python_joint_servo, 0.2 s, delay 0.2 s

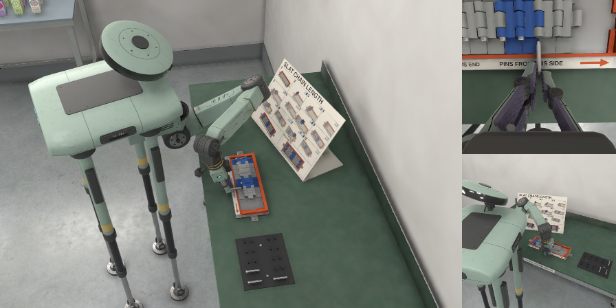R joints 7 111 65 139 70 100 49, 318 -295 911, 27 -8 -96, -31 -95 0, 8. Torso joints 572. Base. Camera -173 -1364 2349, 29 62 -73, 90 -43 -1
arm.servo_j([0.116, 1.939, 1.136, 2.430, 1.218, 1.745, 0.855])
arm.gripper.move(0.008)
torso.move(0.572)
base.move(0.000, 0.000, 0.000)

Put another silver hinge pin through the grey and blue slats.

arm.servo_j([0.102, 1.930, 1.143, 2.421, 1.234, 1.748, 0.880])
arm.gripper.move(0.000)
